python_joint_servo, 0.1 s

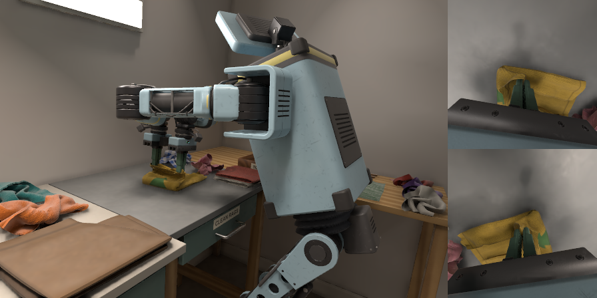R joints 104 -4 -91 87 81 -83 88, 403 127 895, -1 10 -100, -4 99 10, 6. L joints 109 26 -96 89 84 -88 -114, 529 137 894, -1 10 -99, 6 -99 -10, 2. Torso joints 435. Base. Camera -325 909 1192, 55 -81 -19, -82 -57 7
right.servo_j([1.813, -0.064, -1.592, 1.520, 1.414, -1.455, 1.541])
right.gripper.move(0.006)
left.servo_j([1.908, 0.457, -1.670, 1.547, 1.469, -1.534, -1.985])
left.gripper.move(0.002)
torso.move(0.435)
base.move(0.000, 0.000, 0.000)

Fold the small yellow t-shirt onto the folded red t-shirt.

right.servo_j([1.810, -0.025, -1.578, 1.562, 1.417, -1.444, 1.529])
right.gripper.move(0.005)
left.servo_j([1.917, 0.424, -1.674, 1.529, 1.469, -1.560, -1.961])
left.gripper.move(0.003)
